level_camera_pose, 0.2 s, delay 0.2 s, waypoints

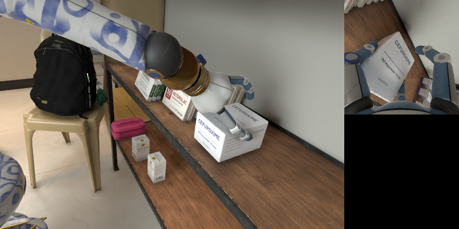R 168 242 472, 72 57 39, 66 -41 -63, 100, tips 0 -64 147, 37 21 148, -59 34 147. Camera 732, 3 48 87, 100 -6 0
R542561368572557539566459437100t500500500i500500500m500500500

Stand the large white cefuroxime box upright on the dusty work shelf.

R543562369572557539566459437085t501514501m516482501
